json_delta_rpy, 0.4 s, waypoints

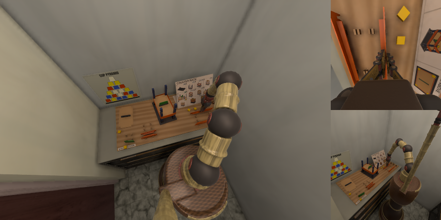R 544 -372 56, 1 0 -100, 100 0 1, 3. Base. Camera 46 167 1054, 51 -14 -85, -26 -96 0

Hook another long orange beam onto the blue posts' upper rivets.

{"arm": {"position": {"x": 36.4, "y": 83.7, "z": 130.8}, "rotation": {"roll": -0.5, "pitch": 1.0, "yaw": -23.1}, "grip": 0.00}, "base": {"forward": 0.0, "left": 0.1, "turn_left": 0.0}}
